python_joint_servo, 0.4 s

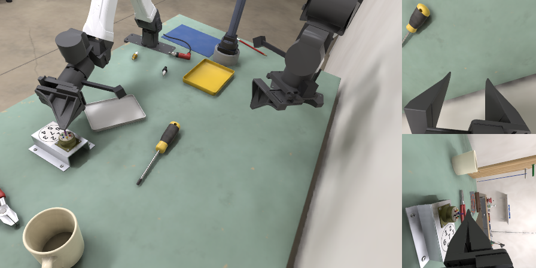R joints 1 35 113 -47 83 88, 642 -225 91, 97 14 -21, 20 4 98, 0. L joints 12 28 59 87 89 52, 428 182 166, 10 -4 -99, -64 76 -10, 75. Camera 974 135 555, -69 -12 -71, -32 94 15
right.servo_j([0.017, 0.618, 1.977, -0.815, 1.445, 1.539])
right.gripper.move(0.000)
left.servo_j([0.211, 0.490, 1.026, 1.519, 1.552, 0.914])
left.gripper.move(0.075)

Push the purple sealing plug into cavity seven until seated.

right.servo_j([0.017, 0.637, 1.988, -0.842, 1.439, 1.546])
